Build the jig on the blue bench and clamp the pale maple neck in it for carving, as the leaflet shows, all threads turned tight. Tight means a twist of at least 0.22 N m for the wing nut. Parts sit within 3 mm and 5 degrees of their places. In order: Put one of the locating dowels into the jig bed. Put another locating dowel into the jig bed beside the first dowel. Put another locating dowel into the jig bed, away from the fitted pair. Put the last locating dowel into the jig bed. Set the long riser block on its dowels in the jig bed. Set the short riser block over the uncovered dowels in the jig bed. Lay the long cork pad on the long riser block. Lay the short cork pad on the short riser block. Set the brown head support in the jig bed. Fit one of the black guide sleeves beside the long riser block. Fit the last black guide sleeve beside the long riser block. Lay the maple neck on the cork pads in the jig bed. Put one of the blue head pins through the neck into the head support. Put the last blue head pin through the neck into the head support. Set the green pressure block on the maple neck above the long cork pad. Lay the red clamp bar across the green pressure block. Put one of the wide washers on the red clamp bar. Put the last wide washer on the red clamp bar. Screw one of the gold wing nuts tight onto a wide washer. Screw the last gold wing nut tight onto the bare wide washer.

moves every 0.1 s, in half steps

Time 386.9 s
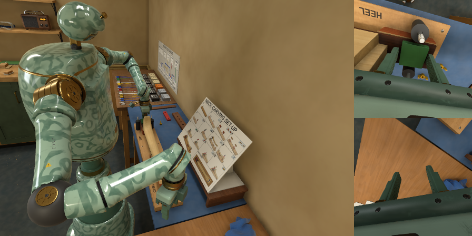C531 R503651351500600500547500588053e438602319 L458681530502600501469500595058e421591582

L498474500
L500450500
L500424500
L500416500
L500428500
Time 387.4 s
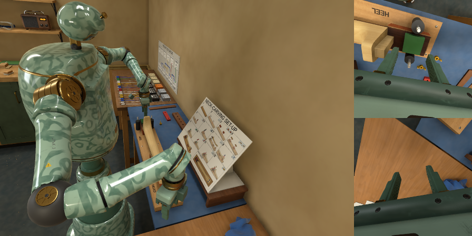C531 R503651351500600500547500588053e438602319 L458664530502600501469500595058e417585584

L505452507500506502500
L511478519500514502500
L524494541500530500484
L542500565498552500500
L553506585500568500500
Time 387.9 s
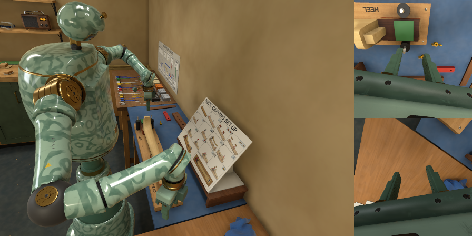C531 R503651351500600500547500588053e438602319 L465660541502600500497500600042e412582585

L561518596500574502500
L563540602502578502500
L563564602502580500500
R500500500 L561580602502582500500e547524487
L561588602502582500500e558530481
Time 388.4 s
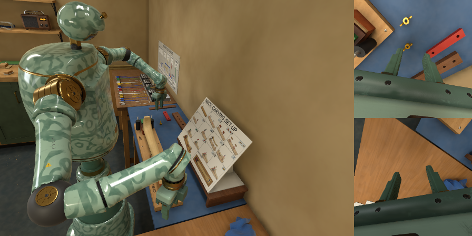C531 R503651351500600500547500588053e438602319 L481675567500600500563500578042e418585583

L563588600502580498500
L558590595502576498500
L548576578502562498500
L532558554504544497500
L518534530504524497500
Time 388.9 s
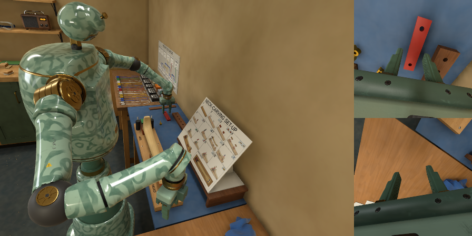C531 R503651351500600500547500588053e438602319 L493694587500600500594500534042e434598575

L508516511502510500500
hold
hold
hold
hold
L498510498
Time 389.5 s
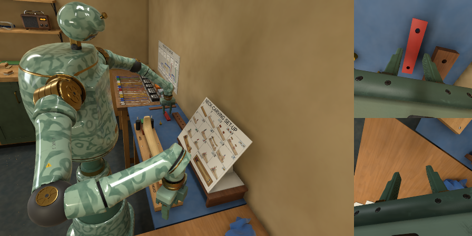C531 R503651351500600500547500588053e438602319 L494695588500600500595500532042e435600573

L497522496
L497530496
L498528498
L498518500
L500508500500500500460
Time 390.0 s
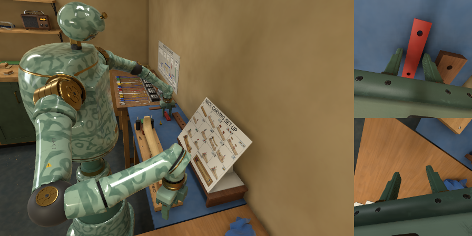C531 R503651351500600500547500588053e438602319 L493701587500600500595500532042e437604571

L500502500500500500460
L498500500500500500473
hold
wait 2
L500498500
L500484500
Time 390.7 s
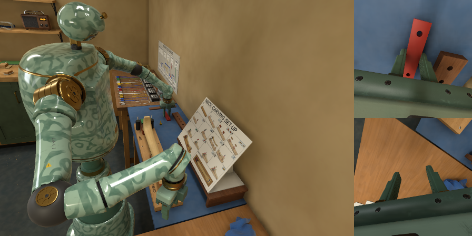C531 R503651351500600500547500588053e438602319 L493701587500600500595500532027e437604570

L498464498
L492434489500492500500
L484412474500478500500
L466402448500458500500
L450402422498440500500
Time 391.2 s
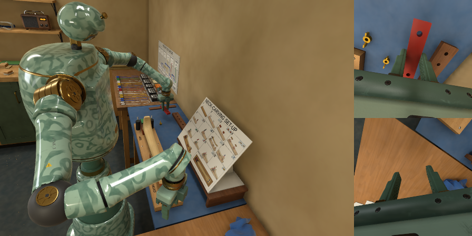C531 R503651351500600500547500588053e438602319 L489682580501600501586498552027e428592579

L442408407498428500500
L439418400498422502500
L437446398498420502500e462468514
L434474396498420500500
L436492396498420500500
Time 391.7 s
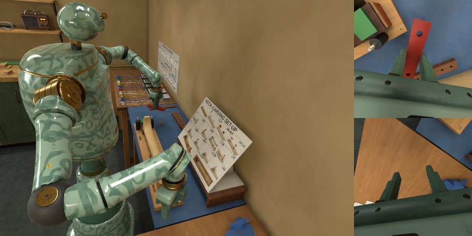C531 R503652351500600500547500588053e438602319 L472667554501600501532498595027e415583585

L437498398498420500500
L439500402498422500500
L443500411498430500500
L458500433498448500500
L474498457498466500500
